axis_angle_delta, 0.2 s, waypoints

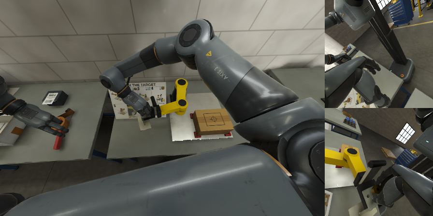R 428 12 326, 2 -13 -99, -76 -64 7, 21, tips 16 27 124, 25 66 125, 6 63 124, -13 40 66. L 396 423 353, -2 -1 -100, 51 86 -2, 77, tips 17 0 124, 28 -93 125, 6 -93 125, -13 -41 66. Base. Head -13 58. Camera 117 -14 825, 52 -12 -85, -22 -98 0

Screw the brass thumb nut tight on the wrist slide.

right position: 0.1 0.0 0.0; rotation: 0.03 -0.12 -0.99 28.2; gripper: 0.5; thumb: 0.3 2.2 -0.7; index: -0.1 -1.4 -0.4; middle: 0.0 -0.9 -0.4; ring: 0.0 0.0 -0.3
left position: 0.0 0.0 0.0; gripper: 7.7; thumb: 0.0 0.0 0.0; index: 0.0 -0.1 0.0; middle: 0.0 0.0 0.0; ring: 0.0 0.0 -0.1
base: 0.0 0.0 0.0
